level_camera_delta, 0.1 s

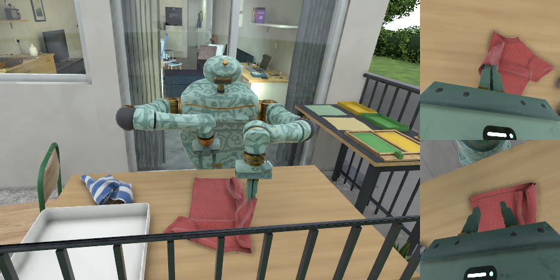R 12 585 977, 9 99 14, 100 -9 4, 45. L 156 528 683, 1 98 -19, -100 0 -1, 3. Base. Camera 1461, 2 43 90, 100 -4 0

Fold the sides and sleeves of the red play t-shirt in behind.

R500500500 L537504500504488501502
